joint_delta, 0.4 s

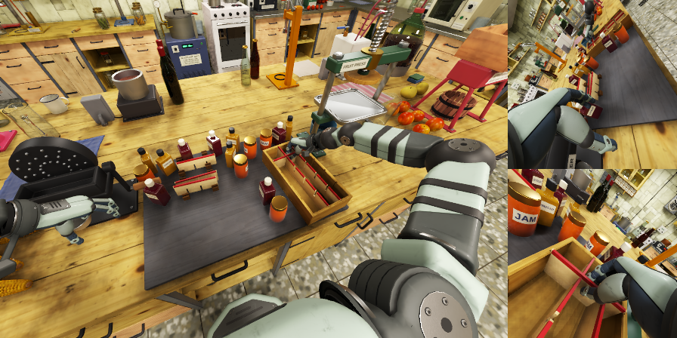R joints 112 67 47 90 24 -6 -65, 567 -362 75, 6 24 -97, 99 11 8, 0, tips 13 33 105, 20 46 105, 5 46 105, -8 36 47. L joints 163 19 -22 121 -31 -28 -68, 424 247 207, 0 0 -100, -54 84 -1, 70, tips 12 2 105, 20 -80 105, 6 -81 105, -8 -34 55. Torso joints 720. Base. Head -21 50. Camera 126 -29 629, 60 -23 -77, -36 -93 0

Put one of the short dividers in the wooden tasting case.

R490496498493488496497503t500498500i500501500m500501500r500500500 L500500500500500500500501t500500500i500500500m500499500r500500499 B500500500 E501500
